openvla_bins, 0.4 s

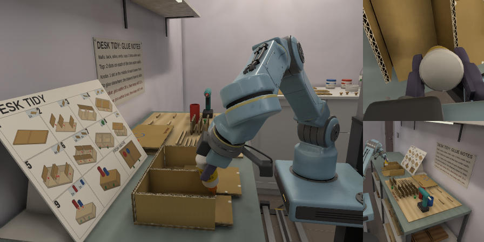R 50 109 534, -31 73 61, 13 -60 79, 37. Base. Camera 1205, -3 -96 -26

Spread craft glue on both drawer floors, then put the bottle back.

127 127 127 130 128 129 116 128 128 128
